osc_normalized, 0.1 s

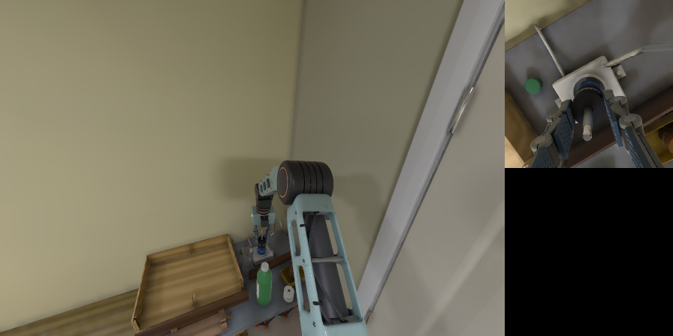R 614 -21 113, 7 0 -100, -3 -100 0, 37. Base. Camera 9 121 741, 91 -14 -38, -15 -99 0

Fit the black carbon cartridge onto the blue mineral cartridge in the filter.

[0.005, -0.002, 0.013, 0.003, -0.005, 0.000, 0.23, 0.000, 0.000, 0.000]
